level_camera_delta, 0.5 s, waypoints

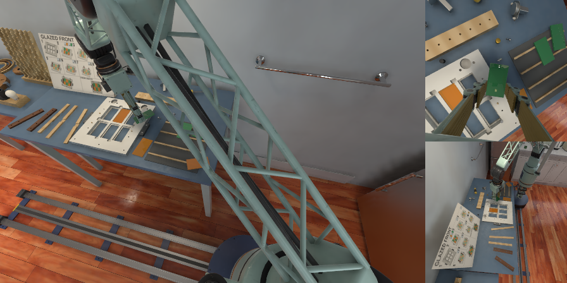R -373 643 605, 14 99 -10, 60 -16 -78, 55. Base. Camera 1581, 0 82 57, 100 0 0

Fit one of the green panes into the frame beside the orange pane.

R436506520497429507494 B500500500
